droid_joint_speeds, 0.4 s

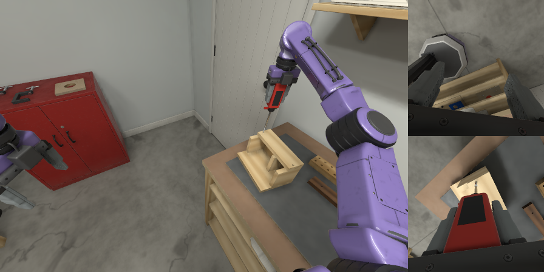R joints 106 42 98 43 -39 -144 -107, 609 -447 324, 0 0 -100, -26 -96 0, 46. L joints 115 67 93 113 -16 -141 -7, 422 280 321, 0 0 -100, 93 -37 0, 88. Torso joints 784. Base. Head -15 43. Camera 131 -23 655, 70 -19 -68, -27 -96 0

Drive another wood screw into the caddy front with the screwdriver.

[-0.02, 0.03, 0.00, 0.05, -0.02, 0.04, -0.01, 0.61, 0.00, 0.00, 0.00, 0.00, 0.00, 0.00, 0.00, 0.06, 0.000, 0.000, 0.000, 0.000, 0.00, 0.00]
